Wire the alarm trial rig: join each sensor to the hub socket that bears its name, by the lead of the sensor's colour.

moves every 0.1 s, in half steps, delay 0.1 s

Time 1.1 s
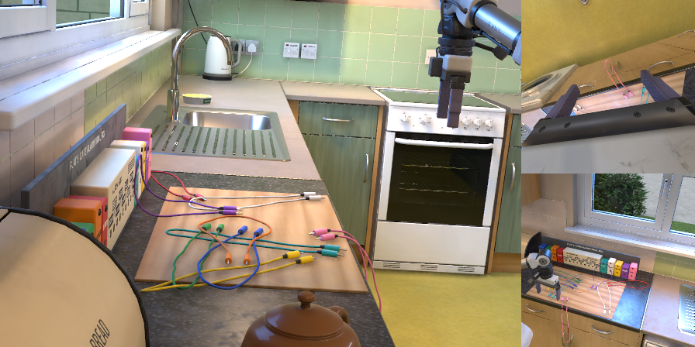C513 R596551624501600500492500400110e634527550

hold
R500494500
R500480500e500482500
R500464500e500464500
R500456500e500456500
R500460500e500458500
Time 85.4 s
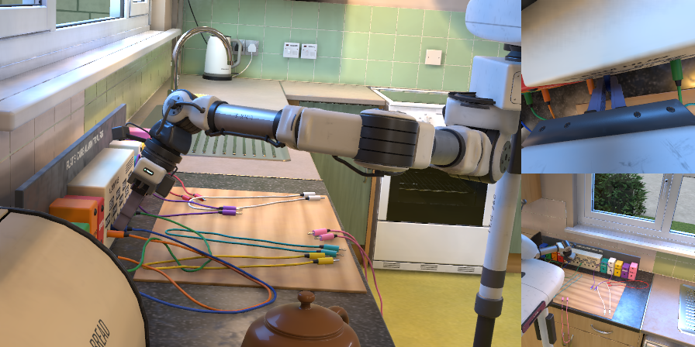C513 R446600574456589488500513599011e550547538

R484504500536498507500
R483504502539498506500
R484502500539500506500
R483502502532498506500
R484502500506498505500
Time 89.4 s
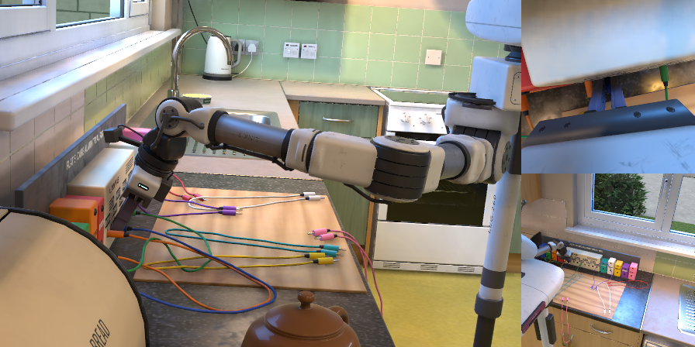C513 R445600574456589511499488599011e554557534

R482502500479500506500
R482502500492500506500
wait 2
R479502501
R476502501
R474502500
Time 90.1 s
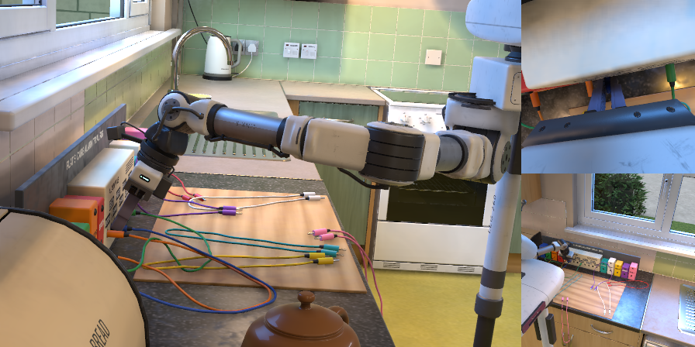C513 R445600574456590500500500600011e552551536

R474502500
R476502501
hold
R479502501
hold
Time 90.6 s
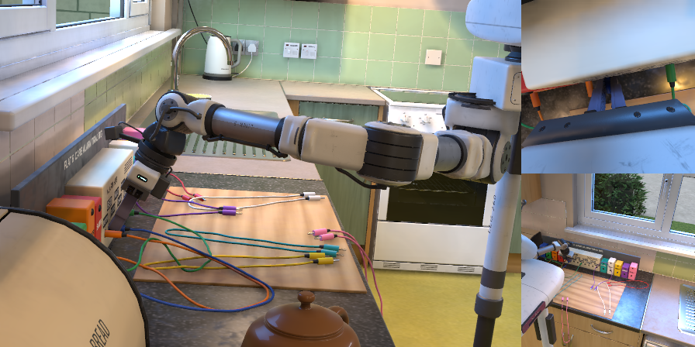C513 R444600574456590500500500600011e551552537

R482502500
R492502501
R502502501
R503502503
hold
hold
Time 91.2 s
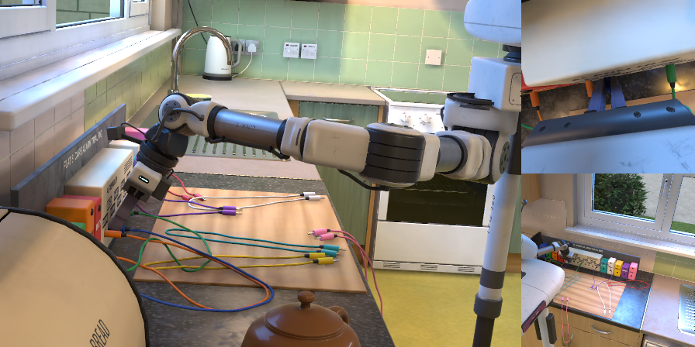C513 R444600574453588499500500600011e553552535

R502500501500500500510
R502500501500500500509
hold
hold
hold
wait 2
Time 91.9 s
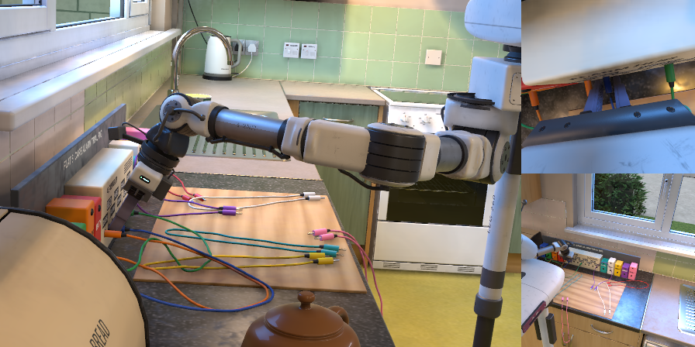C513 R444600575453588499500501600020e553552536

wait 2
R504494501
R512486502
R524474502
R538466508500496500500
R542468527501484498500
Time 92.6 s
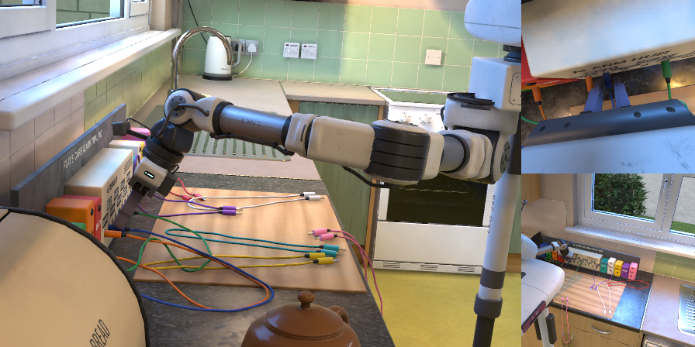C513 R447597575453588499499501600020e555550534

R539474553502468494500
R529488584502452491500
R520498605503440490500
R515502614505434491500
R515502616505432491500
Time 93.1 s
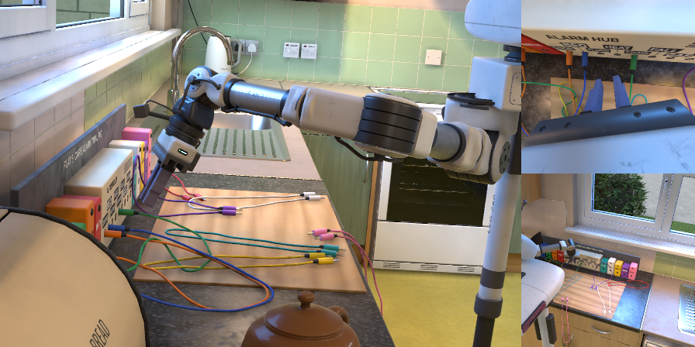C513 R456592591461591486466500594020e548541542

R515500616508432491500
R515502616509434492500
R515502614509434492500
R515502614509432495500
R517502615511432496500
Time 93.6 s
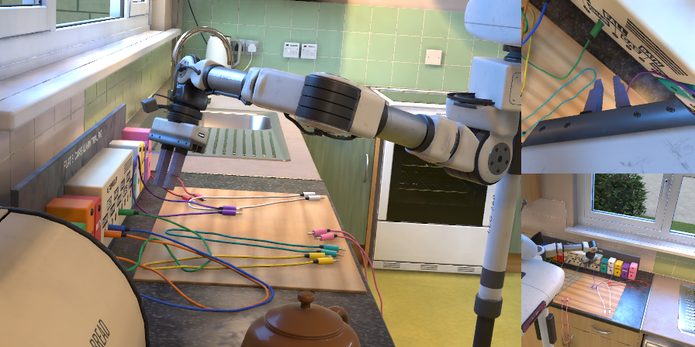C513 R460592622482594473417501556020e529538569

R515502616511432496500
R515502616511432499500
R515504614513434500503e482498594
R516504609512436502500
R514506602512440502500
